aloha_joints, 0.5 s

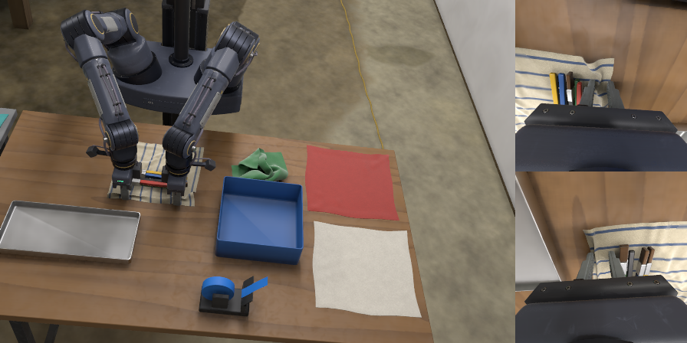R joints -7 60 11 66 -33 63 -59, 594 -79 13, 0 0 -100, -100 0 0, 27. L joints -15 61 -1 64 -21 61 -65, 598 69 13, 0 0 -100, 100 0 0, 22. Torso joints 415. Base. Camera 1624 181 1248, -68 7 -73, -3 99 12
[-0.258, 1.065, -0.020, 1.117, -0.368, 1.070, -1.131, 0.20, -0.128, 1.053, 0.201, 1.150, -0.581, 1.104, -1.028, 0.25, 0.415, 0.000, 0.000, 0.000]

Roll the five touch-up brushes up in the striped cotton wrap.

[-0.266, 1.044, -0.025, 1.169, -0.373, 1.049, -1.114, 0.08, -0.133, 1.031, 0.195, 1.203, -0.585, 1.082, -1.004, 0.16, 0.415, 0.000, 0.000, 0.000]
